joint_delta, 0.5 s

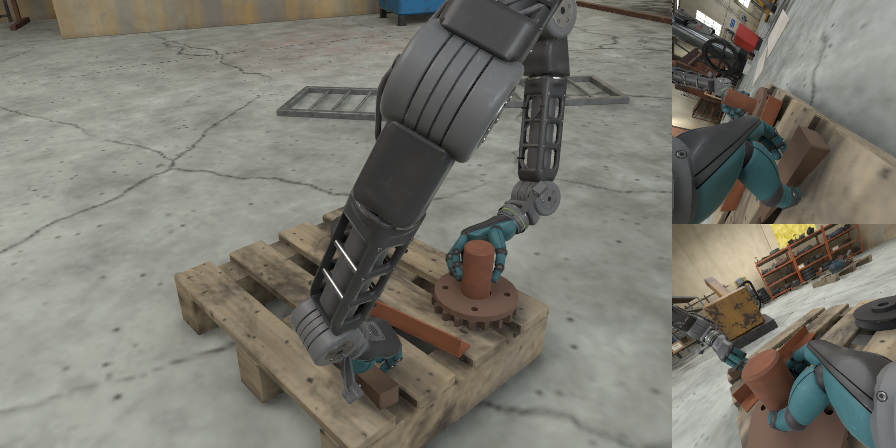R joints -37 3 -30 50 6 52 52, 45 -15 189, 32 81 -50, 93 -36 0, 48, tips 15 16 124, 24 79 125, 6 79 125, -10 40 64. L joints 43 21 -124 47 -27 45 -2, 288 149 141, 16 -40 -90, 92 40 -1, 50, tips 15 -15 125, 23 -79 125, 6 -80 125, -10 -40 66. Torso joints 11. Base. Camera 397 814 780, -9 -87 -48, -99 13 -4

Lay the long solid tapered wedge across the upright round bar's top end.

R498503501504500499501484t502531492i499483497m500482495r500501494 L488486506472503508493502t500501500i501497501m500500500r500499500 B500500500
